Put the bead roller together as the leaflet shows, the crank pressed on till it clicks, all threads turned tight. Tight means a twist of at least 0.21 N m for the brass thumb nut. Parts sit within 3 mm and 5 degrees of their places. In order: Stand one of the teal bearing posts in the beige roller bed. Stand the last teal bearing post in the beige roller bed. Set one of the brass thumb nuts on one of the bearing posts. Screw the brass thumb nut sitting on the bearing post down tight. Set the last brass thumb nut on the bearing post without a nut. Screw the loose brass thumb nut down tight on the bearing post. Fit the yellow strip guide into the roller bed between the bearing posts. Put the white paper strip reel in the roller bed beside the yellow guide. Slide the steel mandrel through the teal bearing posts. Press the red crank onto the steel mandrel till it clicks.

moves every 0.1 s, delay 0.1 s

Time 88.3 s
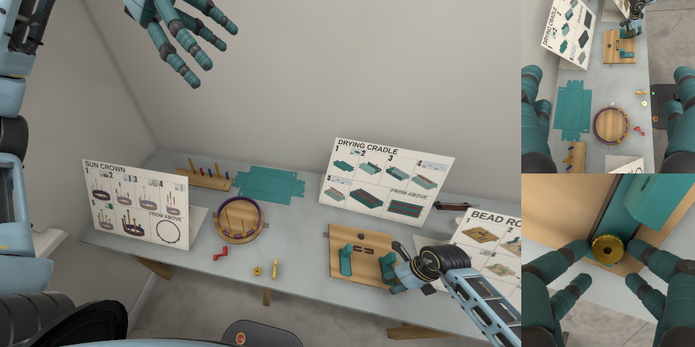C547 R612673289500600500591500541033t519476631i519525631m481525631r481476631e613597216 L482523337573568494482510402111t519566631i519434631m481434631r481566631e404538300

R503499501500480500500
hold
hold
hold
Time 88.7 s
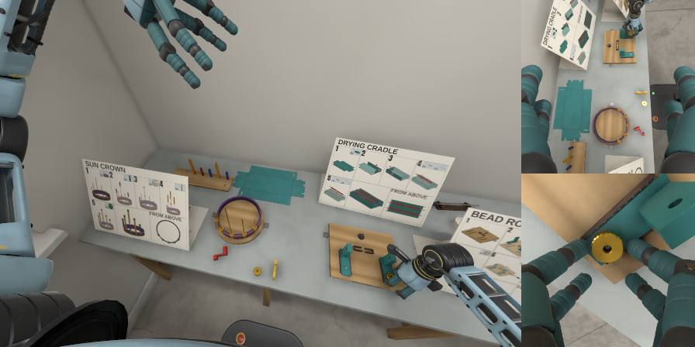C547 R613673290500600500579500561033t519476631i519525631m481525631r481476631e614596217 L482523337573568494482510402111t519566631i519434631m481434631r481566631e404538300

hold
Rt500505500i500495500m500495500r500505500
hold
Rt500505500i500495500r500505500
Rt500499500i500495500m500495500r500505500
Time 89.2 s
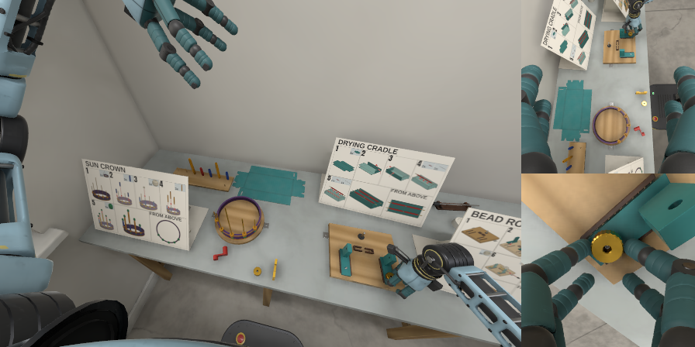C547 R613673290500600500579500562026t519479631i519521631m481521631r481480631e614596217 L482523337573568494482510402111t519566631i519434631m481434631r481566631e404538300

Rt500499500i500499500m500495500r500505500
Rm500495500r500505500
Rm500495500r500505500
Rm500495500r500505500
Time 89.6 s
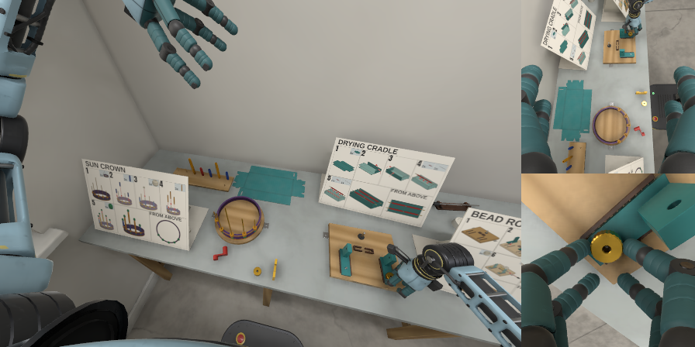C547 R613673290500600500579500561026t519478631i519520631m481516631r481485631e614596217 L482523337573568494482510402111t519566631i519434631m481434631r481566631e404538300

Rm500495500r500505500
Rm500495500r500505500
Rm500495500r500505500
Rm500495500r500505500
